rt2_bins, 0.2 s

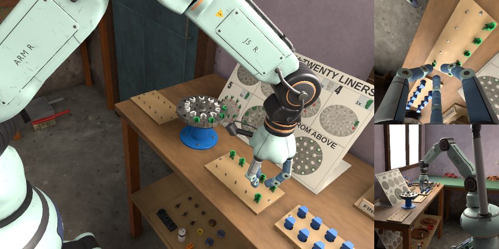R 449 -263 84, 0 1 -100, 100 5 0, 19, tips 0 -17 147, 15 9 147, -15 9 147. Base. Camera 16 -510 568, 50 62 -60, 81 -59 7

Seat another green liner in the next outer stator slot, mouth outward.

0 128 122 115 126 128 126 221 128 128 128 128 128 128 128 128 128 128 128 128
